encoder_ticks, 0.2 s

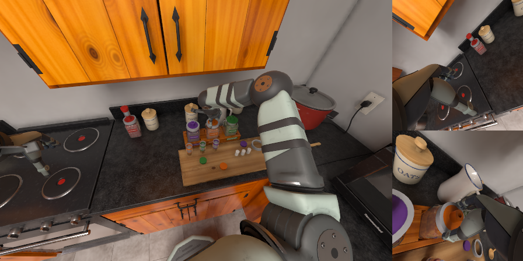R joints 122 25 28 84 58 3 17, 588 -360 142, 0 0 -100, 59 -81 0, 66, tips 9 3 105, 21 82 106, 6 80 105, -9 35 47. L joints 170 35 31 119 48 -16 -18, 472 231 350, 0 0 -100, -100 0 0, 81, tips 13 10 103, 18 -89 104, 3 -89 105, -11 -90 102. Torso joints 826. Base. Camera 128 -34 669, 61 -30 -73, -43 -90 0
3441,2338,2372,3009,2705,2079,2240,66,9,3,105,21,82,106,6,80,105,-9,35,47,3981,2447,2395,3401,2590,1865,1839,81,13,10,103,18,-89,104,3,-89,105,-11,-90,102,826,0,0,2048

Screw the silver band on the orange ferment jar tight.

3423,2314,2381,2974,2746,2045,2291,50,16,29,102,19,74,108,5,66,104,-9,36,47,3983,2448,2396,3403,2591,1865,1840,81,13,10,103,18,-89,104,3,-89,105,-11,-90,102,826,0,0,2048
